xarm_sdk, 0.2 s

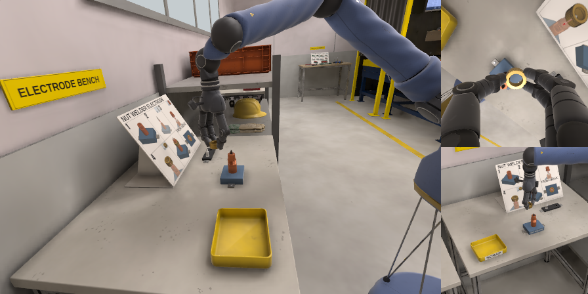R 893 -115 147, 0 1 -100, 61 -79 -1, 30, tips 0 -26 176, 15 26 177, -15 27 178. Base. Camera 813 608 425, 8 -92 -38, -100 -6 -8
arm.set_servo_cartesian([892.7, -115.3, 146.7, -179.3, -0.2, 37.7])
arm.set_gripper_position(169)
arm.move_thumb(0.0, -26.2, 175.7)
arm.move_index(15.2, 26.2, 177.2)
arm.move_middle(-15.2, 26.9, 177.6)
base.move(0.0, 0.0, 0.0)

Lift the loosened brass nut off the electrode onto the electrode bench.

arm.set_servo_cartesian([938.0, -115.7, 129.6, -179.8, -0.1, 32.9])
arm.set_gripper_position(85)
arm.move_thumb(0.0, -5.4, 167.7)
arm.move_index(15.2, 10.4, 172.4)
arm.move_middle(-15.2, 9.1, 172.5)
base.move(-0.2, 0.2, 0.0)
